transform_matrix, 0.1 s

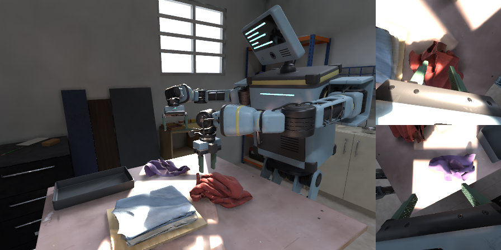R 452 -377 1079, 16 40 -90, 94 -34 2, 110. L 500 -44 978, 0 0 -100, -100 1 0, 51. Base. Camera 976 533 1330, -54 -81 -22, -83 56 -2
right matrix: 0.304 0.939 0.162 0.452 0.849 -0.344 0.400 -0.377 0.432 0.016 -0.902 1.079; gripper: 0.110
left matrix: -0.012 -1.000 0.000 0.500 -1.000 0.012 0.005 -0.044 -0.005 0.000 -1.000 0.978; gripper: 0.051
base: 0.000 0.000 0.000

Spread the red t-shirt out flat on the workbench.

right matrix: 0.304 0.939 0.162 0.452 0.849 -0.344 0.401 -0.377 0.432 0.016 -0.902 1.079
left matrix: -0.012 -1.000 0.000 0.498 -1.000 0.012 0.005 -0.044 -0.005 0.000 -1.000 0.957; gripper: 0.048
